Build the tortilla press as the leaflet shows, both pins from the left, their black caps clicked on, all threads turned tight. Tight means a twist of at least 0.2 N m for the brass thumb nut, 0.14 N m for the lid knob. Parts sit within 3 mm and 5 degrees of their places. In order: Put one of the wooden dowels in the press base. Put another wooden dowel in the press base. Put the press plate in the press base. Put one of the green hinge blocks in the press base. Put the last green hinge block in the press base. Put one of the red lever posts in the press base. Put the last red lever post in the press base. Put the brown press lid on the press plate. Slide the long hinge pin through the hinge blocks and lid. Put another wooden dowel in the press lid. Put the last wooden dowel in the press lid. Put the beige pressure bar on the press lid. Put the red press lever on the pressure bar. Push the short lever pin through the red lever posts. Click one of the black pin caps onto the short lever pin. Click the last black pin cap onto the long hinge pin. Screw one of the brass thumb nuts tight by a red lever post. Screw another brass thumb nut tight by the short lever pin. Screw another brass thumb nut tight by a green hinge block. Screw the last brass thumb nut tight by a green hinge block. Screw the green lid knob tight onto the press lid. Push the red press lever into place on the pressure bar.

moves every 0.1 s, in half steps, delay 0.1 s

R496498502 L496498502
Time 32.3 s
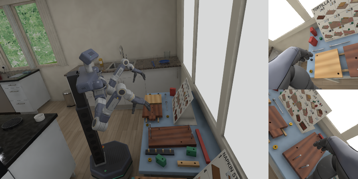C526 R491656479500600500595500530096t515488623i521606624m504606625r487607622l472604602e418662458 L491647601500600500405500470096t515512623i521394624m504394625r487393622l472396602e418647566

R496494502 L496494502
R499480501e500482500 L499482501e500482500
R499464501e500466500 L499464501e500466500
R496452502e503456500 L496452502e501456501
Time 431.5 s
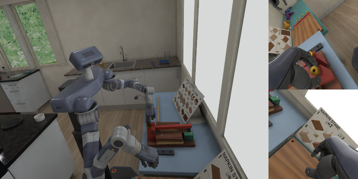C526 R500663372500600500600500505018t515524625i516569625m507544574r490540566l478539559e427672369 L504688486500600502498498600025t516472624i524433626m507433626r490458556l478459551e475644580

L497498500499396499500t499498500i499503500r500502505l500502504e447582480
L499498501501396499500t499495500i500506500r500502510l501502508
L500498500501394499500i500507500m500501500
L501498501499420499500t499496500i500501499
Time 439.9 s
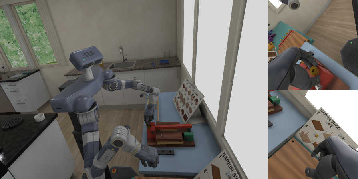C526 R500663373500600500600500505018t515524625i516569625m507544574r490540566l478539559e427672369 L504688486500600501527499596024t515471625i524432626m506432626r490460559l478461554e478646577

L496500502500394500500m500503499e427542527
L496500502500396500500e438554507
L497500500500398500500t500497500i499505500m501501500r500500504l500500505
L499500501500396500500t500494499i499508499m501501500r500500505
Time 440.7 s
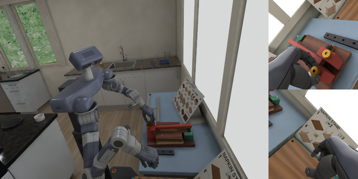C526 R500663372500600500600500505018t515524625i516569625m507544574r490540566l478539559e427672369 L503688486500600500413500550021t514469625i524434626m507433625r490460566l479461560e465665572

L499500504503572500500t502489496i499508498m499505498r500500497l501500497
L499502504501598501500t501490497i499507498m500503499
L500500506499604501500t501490497i499508498r500500497e515434539
L502498504497602500500t501489497i499510498m500504499r500500497l501500498
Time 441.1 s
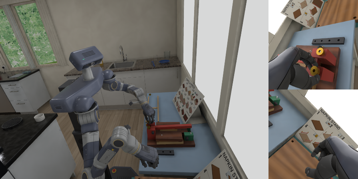C526 R500663372500600500600500505018t515524625i516569625m507544574r490540566l478539559e427672369 L504688486499600501458498591018t515468624i524434626m506434625r490460563l479461557e466653580

L500498503497602500500l500500498
L500498503499604499500r500500497l500500498
L500500503500608500500i498510497r500500497l500500498
L499500501499612501500
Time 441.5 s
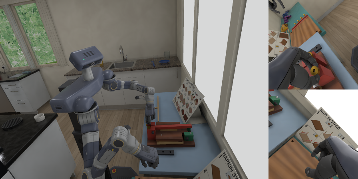C526 R500663372500600500600500505018t515524625i516569625m507544574r490540566l478539559e427672369 L504688486500600501533499594018t515468624i524435626m506434625r491460559l479460554e478647576

L499498501499614501500r500499498l500499498e586470430
L499498501500614500500t501492498i499506498m500503499
L499498501500612500500t501498500i500502500m500501500r500500501l500500501e574466413
L499498501500600500500t501500500i500499500m500499500e563456419
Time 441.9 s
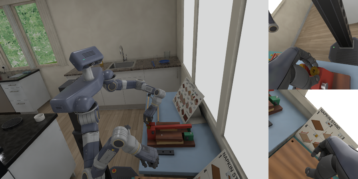C526 R500663372500600500600500505018t515524625i516569625m507544574r490540566l478539559e427672369 L505688486500600500593500538019t514469624i524435626m506435625r491459558l479460553e495641559

L497498503500560500500t501502500i500497500m500497500
L497498503500520500500i500497500m500496500
hold
Lt500501499m500501500
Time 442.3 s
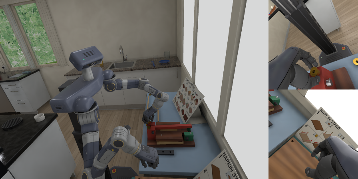C526 R500663372500600500600500505018t515524625i516569625m507544574r490540566l478539559e427672369 L504688486500600500599500511024t514471625i524432626m506431625r491460559l479460554e499637553

L499500501500488500500m500503500
L499500499500448500500e477508539
L497500500500410500500i500499500m500501500r500500502l500500501
L496498504500392500500t500501501i500500499l500500502e434528584
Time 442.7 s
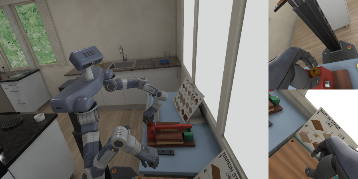C526 R500663372500600500600500505018t515524625i516569625m507544574r490540566l478539559e427672369 L505688486500600501589500546024t514472624i524431626m506433625r491460560l478460554e495639561

L497498506499388499500
L497498503499388499500r500500502l500500502e420522576
L496498502500388500500
L496498502500392500500
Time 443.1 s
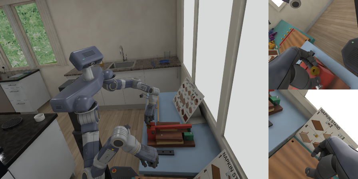C526 R500663373500600500600500505018t515524625i516569625m507544574r490540566l478539559e427672369 L504688486500600501535499594026t514473625i524432625m506433625r491460562l478460556e482643574

L494500500500394500500l501501501e431538529
L494500500500396500500e433576497
L497500500500398500500t501497500i500503500r499500503l500500503
L500500500500396500500t501494500i500505500l500500502e478568462
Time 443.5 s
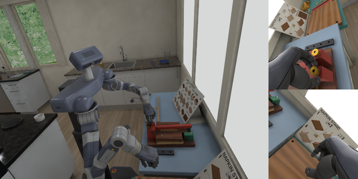C526 R500663372500600500600500505018t515524625i516569625m507544574r490540566l478539559e427672369 L503688486499600501450499587025t514472625i524432625m506432626r491460563l479461558e465656579

L500498500501396499500i500505500
L500498500500424497500t500495500i499500500
L503498503t500498499i499502499m500502499
L502500504501524499500t501493498i499504499m500503499r500499499l500500499
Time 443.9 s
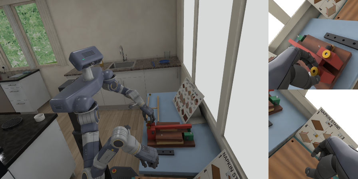C526 R500663372500600500600500505018t515524625i516569625m507544574r490540566l478539559e427672369 L503688485500600500413500550021t514469625i524434626m506433625r490460565l479461560e464666571

L499502504501574501500t502490497i499506499m500504499r500500497l501500497
L499502504501598501500t501491497i500505499m500503499
L502500504500604500500r500500497
L502498504497604500500t499491497i499507498m500504499r500500497l501499497
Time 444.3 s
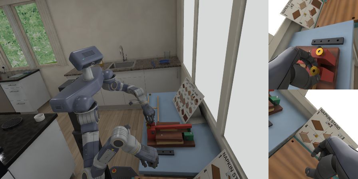C526 R500663372500600500600500505018t515524625i516569625m507544574r490540566l478539559e427672369 L504688486500600502451498587018t516467624i524434626m506434625r490460563l479461557e465657579

L501498501497602500500t499490497m500505498
L501498501499604501500r500500497
L501498501499608501500r500499497l500500498
L500498500499610501500i499507498l500500498
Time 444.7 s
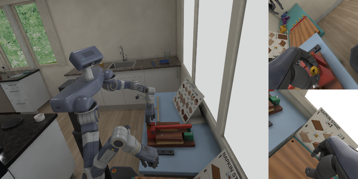C526 R500663372500600500600500505018t515524625i516569625m507544574r490540566l478539559e427672369 L504688486500600501526499597018t516467624i524435626m506434624r490460560l479460554e475647578

L500498500499612499500
L499498499499612499500t499494498i499504499m500503499e580468422
L499498499500610500500t500498500i500501500m500501500r500500501l500500501
L497496500500584500500t500501500i500499500m500499500e556448438
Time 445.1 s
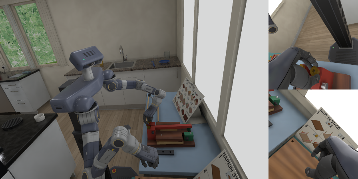C526 R500663372500600500600500505018t515524625i516569625m507544574r490540566l478539559e427672369 L505688486500600500589500545018t516468624i524435625m505434624r490459558l479460553e492643563

L497498500500500500500t500501500i500497500m500498500e510464504
L496500504500424500500i500498500e459512560
L496500507500392500500
L496500507500388500500m500502500
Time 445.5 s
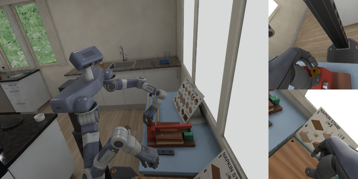C526 R500663372500600500600500505018t515524625i516569625m507544574r490540566l478539559e427672369 L505688486500600501583500556023t515470624i524432626m505433624r490459559l478460554e494638562

L497500503499388499500e418526574
L499498501499388499500m500503500
L497498500500390500500
L494500500500394500500m500503499e430544524
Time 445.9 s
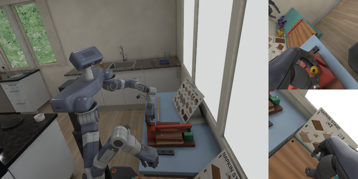C526 R500663372500600500600500505018t515524625i516569625m507544574r490540566l478539559e427672369 L504688486500600501513499599022t515469624i524432626m505433625r490459559l478460554e478644578

L496500502500398500500m500503499e439566500
L499498501500400500500t500499500i499504500m501501500r500501507l501501506
L497498500501400499500t500496500i499506500m501499500
L499498499501398499500t500499500i499506499r500500506
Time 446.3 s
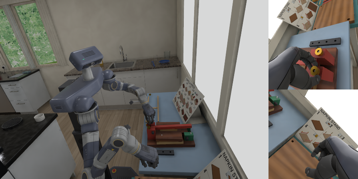C526 R500663372500600500600500505018t515524625i516569625m507544574r490540566l478539559e427672369 L503688486499600501434499575021t515469624i524434626m506433625r490460564l479461558e465657578

L501498501500424497500t500498499i500502499m500503499l500500501
Lt501494498i499502499m500506498r500499499l500500499
L500500506500524500500t501491497i499502499m500505499r500500497l500500497
L499502504501574501500t501492498m500502500l501500497
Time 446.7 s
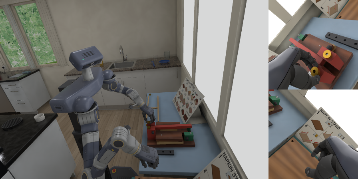C526 R500663372500600500600500505018t515524625i516569625m507544574r490540566l478539559e427672369 L504688486500600500418500557019t516469624i524435625m506434625r490460565l479461558e465662574

L499500504500598500500t500491498i500504499m500502500r500500497
L499500504500600500500t499491498m500504499r500500497l501499497e516436535
L502500504499598501500t499491497i499506498m500505498
L501498501497600500500r500500497l500500498
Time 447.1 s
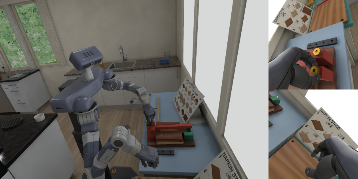C526 R500663372500600500600500505018t515524625i516569625m507544574r490540566l478539559e427672369 L504689486500600502467498594018t516467624i524434625m506433625r491460561l479460555e467651581

L501498501497604500500r500500497l500500498
L501498501497608500500i499506499l500500498
L501498501499610501500
L500498500500612500500t499492498r499499498l500499499e585472429
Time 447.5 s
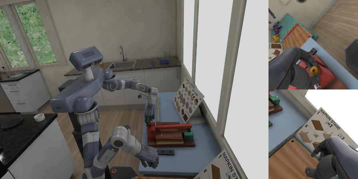C526 R500663372500600500600500505018t515524625i516569625m507544574r490540566l478539559e427672369 L504689486500600500552500585018t516467624i524435625m506433625r491460558l479460552e483645572

L499498499500612500500t499496499i500503499m500503499r500499499
L497498500500612500500t500499500i500501500m500501500r500500501l500500501e573466415
L497498500500600500500t501500500i500499500m500499500l500501501
L497498500500560500500t500500499i500498500m500498500r500501501
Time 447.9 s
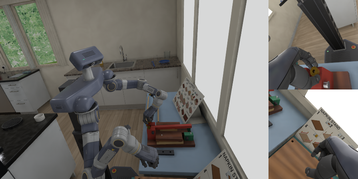C526 R500663372500600500600500505018t515524625i516569625m507544574r490540566l478539559e427672369 L505688486500600500596500529019t516468624i524435625m506433625r491460558l479460552e496640559

hold
Lm500501500
L497500503500500500500t499499500
L499498501t499498500
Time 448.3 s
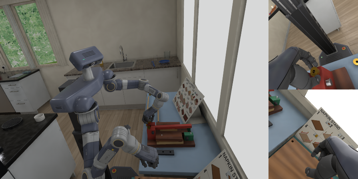C526 R500663372500600500600500505018t515524625i516569625m507544574r490540566l478539559e427672369 L505688486500600501599500512022t517470624i524433625m506433625r491460559l478460553e499638553

hold
hold
L497500500499492499500m500501500
L497500500499454499500e478508537
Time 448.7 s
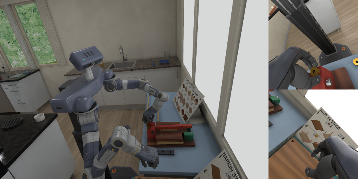C526 R500663372500600500600500505018t515524625i516569625m507544574r490540566l478539559e427672369 L505688486500600501599500512021t517469624i524433625m506433625r491460559l478460553e499638553

L496500502500412500500t498498499
L496500504500392500500t498497499e436528582
L496500504500388500500
L496498504500388500500t501497500e420524573
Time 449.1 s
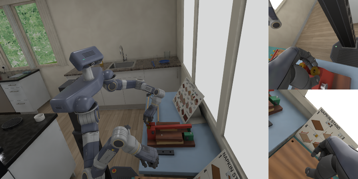C526 R500663372500600500600500505018t515524625i516569625m507544574r490540566l478539559e427672369 L505688486500600501572500570021t514469623i524433625m506434625r491460559l478460553e491642565

L496498502499390499500
L496500502499392499500t503497500
L494500500500394500500e430536530
L496500499500398500500t503498499m500502499e445546508
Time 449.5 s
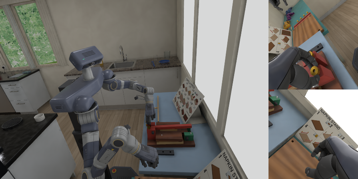C526 R500663372500600500600500505018t515524625i516569625m507544574r490540566l478539559e427672369 L504689486500600501498499600021t515468624i524432625m506433625r491460559l478460553e474647579

L496498499500400500500t501500500i500501500m500501499r500500502l501500502
L496498499500400500500t501501500i500505500r499499507l500501507e481556471
L499498499500396500500t500502500
L499498499501416499500i500506500m500500501l500500504
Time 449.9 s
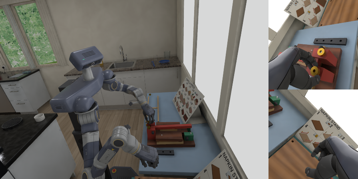C526 R500663372500600500600500505018t515524625i516569625m507544574r490540566l478539559e427672369 L504688486499600500423500564021t515470624i524435626m507433625r490460564l478461559e465662575

L499500501501458499500t500497500i499501499m500501500
L499502504501514499500t500492498i499503498m500503499r500500498l501499498
L500502506503566500500t501493499i499501499m500502499r500500497
L500502506501594501500t501493498i499503499m500503499l501500497
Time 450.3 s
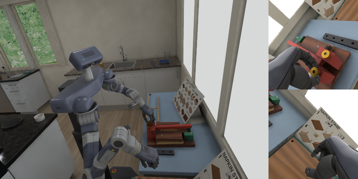C526 R500663372500600500600500505018t515524625i516569625m507544574r490540566l478539559e427672369 L503688485500600501426499567019t516469624i524436625m506434625r490459564l479461558e465661575

L500500506499600501500t499493498i499504499r500500497l501500498
L502500504499600501500t498493498i499505499m500504499r500500497l501500498
L503498503499600499500t498492498i499506498m500505498l500500498
L503498503499602499500r500499497l500500498
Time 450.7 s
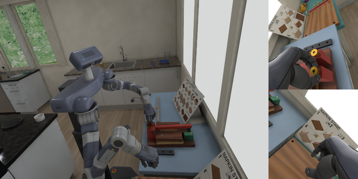C526 R500663372500600500600500505018t515524625i516569625m507544574r490540566l478539559e427672369 L504688486499600501481499598018t516468624i524436625m506434625r490460561l479461556e469650581

L501500501499606501500l500500498
L501498501499612501500m500504499r500499497l500499498
L503498500499614501500e583476430
L501498499499612501500t499494498i499504499
